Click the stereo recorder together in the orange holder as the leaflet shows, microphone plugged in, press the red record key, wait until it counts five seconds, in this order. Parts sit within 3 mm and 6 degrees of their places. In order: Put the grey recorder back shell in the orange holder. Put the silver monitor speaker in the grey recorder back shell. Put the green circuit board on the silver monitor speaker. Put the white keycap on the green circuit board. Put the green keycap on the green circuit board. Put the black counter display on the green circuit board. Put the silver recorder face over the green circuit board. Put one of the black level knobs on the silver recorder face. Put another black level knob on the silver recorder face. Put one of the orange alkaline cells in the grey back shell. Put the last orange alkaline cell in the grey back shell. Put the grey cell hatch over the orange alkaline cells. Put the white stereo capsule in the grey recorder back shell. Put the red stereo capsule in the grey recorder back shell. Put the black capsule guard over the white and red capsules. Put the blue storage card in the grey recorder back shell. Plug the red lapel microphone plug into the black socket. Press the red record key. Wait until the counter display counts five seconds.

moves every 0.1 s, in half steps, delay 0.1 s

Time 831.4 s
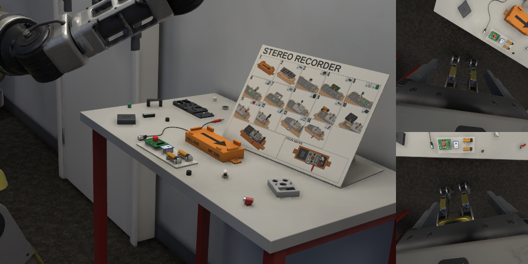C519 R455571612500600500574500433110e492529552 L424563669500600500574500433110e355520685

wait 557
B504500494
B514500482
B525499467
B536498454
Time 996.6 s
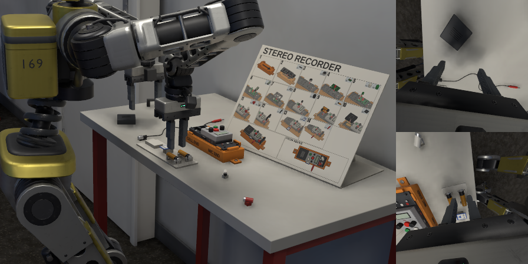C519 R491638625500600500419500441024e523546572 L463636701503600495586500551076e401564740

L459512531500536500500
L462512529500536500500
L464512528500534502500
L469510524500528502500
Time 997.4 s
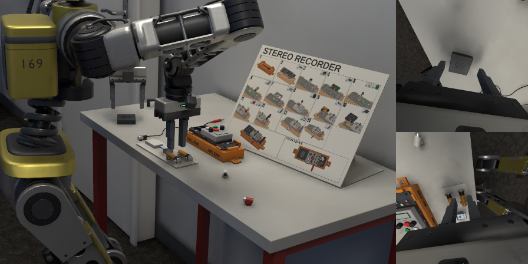C519 R491638625500600500419500441024e523546572 L450640710501600493599500513076e382569733

L498500502
L500500500500500500500
L500500500
hold
hold
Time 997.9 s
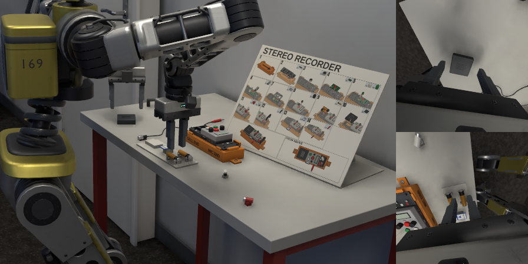C519 R491638625500600500419500441024e523546572 L450640711500600493599500513076e382569733

hold
R495512505
R492524511
R494532511
R496532507
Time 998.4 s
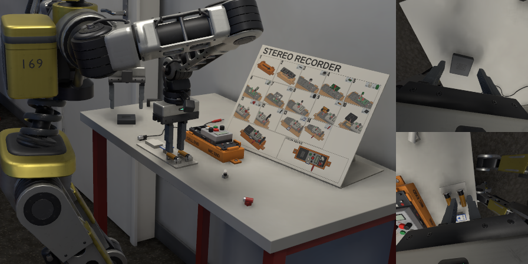C519 R490642626500600500419500441024e523548574 L450640711500600493599500513076e382569733

R498526502500502498500
R500516500
R500506500500500500500
R500502500
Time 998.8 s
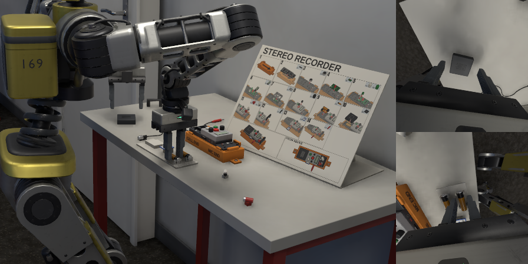C519 R490647627500600500419500442024e523552577 L450640711500600493599500513076e382569733

hold
R500500500500500500483
hold
hold
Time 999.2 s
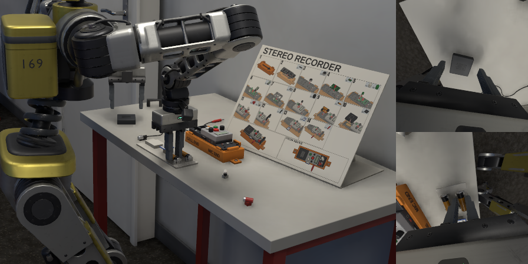C519 R490647627500600500419500442013e523552577 L450640710500600493599500513076e382569733

hold
R500498500
R500486500
R502470502
R506458511
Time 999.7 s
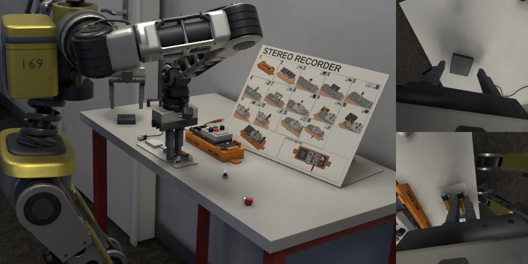C519 R490643627500600500419500442013e523550576 L450640710500600493599500513076e382569733

R511454525
R525454550500502500500
R535454570500504500500
R541458581
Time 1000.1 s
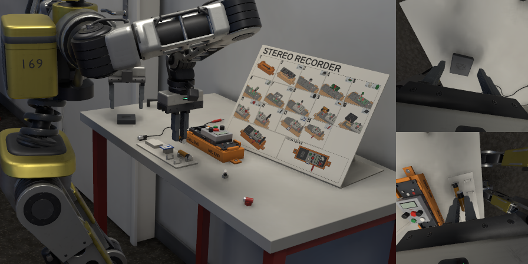C519 R495633637500600500418500443013e522546578 L450640710500600493599500513076e382569733

R544466586500502500500e484496550
R546480588e483508556
R545490590500502498500
R544502586
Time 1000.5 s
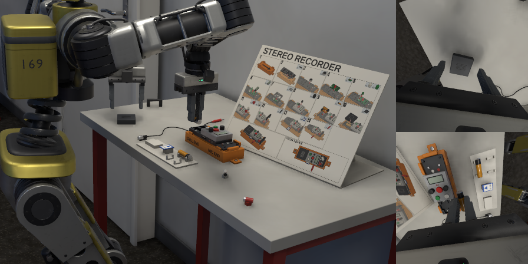C519 R504628654500600499417499444013e519546587 L450640711500600493599500513076e382569733

R540514577502502498500
R525528550
R510534520
R503530505500502500500
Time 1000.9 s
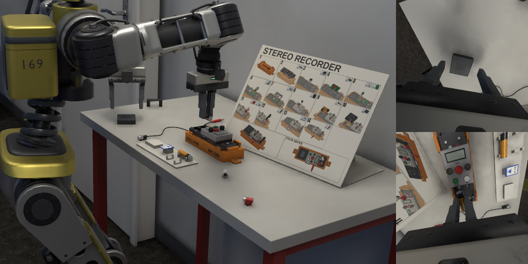C519 R510633668500600500417500445013e515555600 L450640711501600493599500513076e382570733

R502520500500502500500
R500510498
hold
hold
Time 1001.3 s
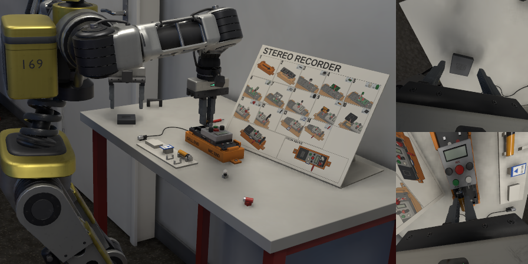C519 R511636668500600500416500446013e515557600 L450640711501600493599500513076e382570733

R500500500
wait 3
R500502500
R502506500502498500500
R502510500
R502510498
R500512498
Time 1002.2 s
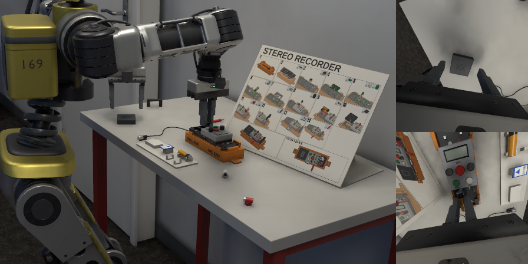C519 R511637668500600501417500445013e515558600 L450640710500600493599500513076e382570733

R500512500
hold
R500502502
R500502502
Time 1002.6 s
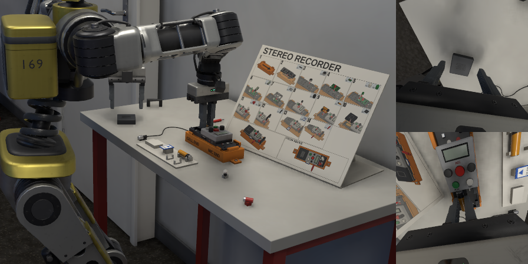C519 R511639668500600501417500445013e515559600 L450640711500600493599500513076e382570733

R500504500500500500510
R500502500500500500505
hold
hold
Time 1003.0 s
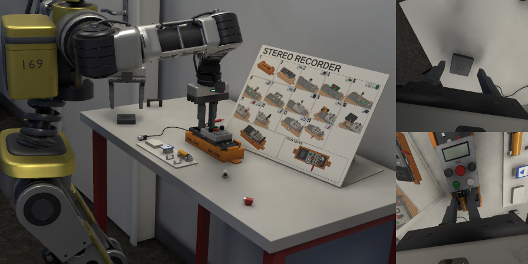C519 R511639668500600501417500445023e515559600 L450640710501600493599500513076e382570733

hold
R500498500
R500494500
R500488500
R500486500
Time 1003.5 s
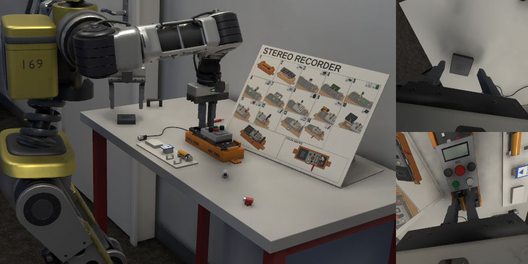C519 R511639668500600501417500445018e515559600 L450640711500600493599500513076e382570733

hold
hold
R500500500
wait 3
R500496498
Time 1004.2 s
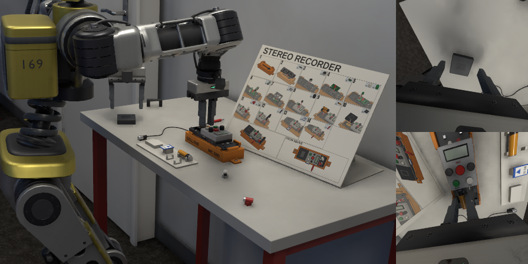C519 R511637668500600501417500445018e515558600 L450640710500600493599500513076e382570733

R499474494
R495454485500498500506
R485460454
R475476422
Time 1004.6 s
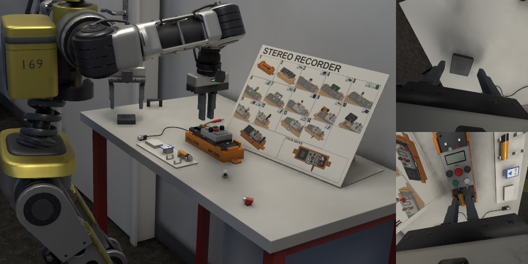C519 R510631665500600501417501444018e516554598 L450640711501600493599500513076e382570733

R470492404500498502500
R468506402e520474429
R471522409498498500500e513482442
R473532419498498500500e512496451
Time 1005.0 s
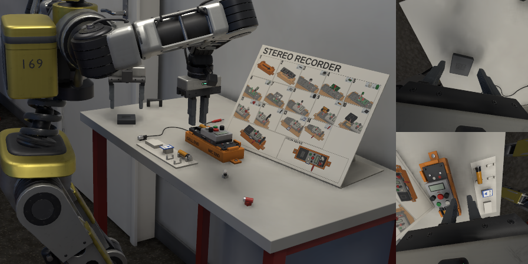C519 R503631642500600501418501443024e521546579 L450640710501600493599500513076e382569733

R478532437498498502500e509504463
R485530452e507506475
R490524467
R494516480500498500500
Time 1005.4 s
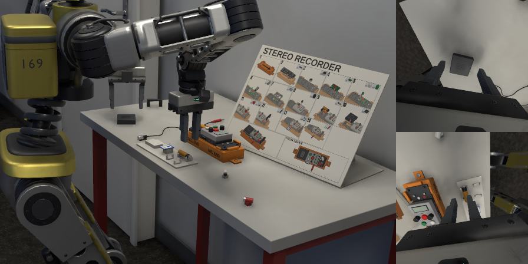C519 R499637631500600500418500442024e523547573 L450640710501600493599500513076e382569733

R496508491
R498502498
hold
hold
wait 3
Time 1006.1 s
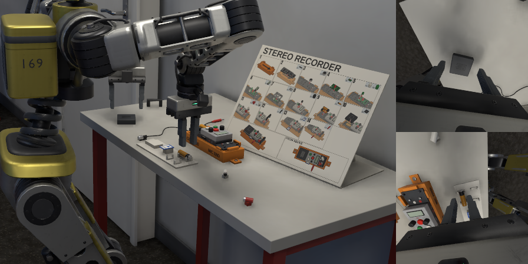C519 R498638630500600500419500442024e523547572 L450640710500600493599500513076e382569733

R497512506
R494524511
R492532511
R495532507
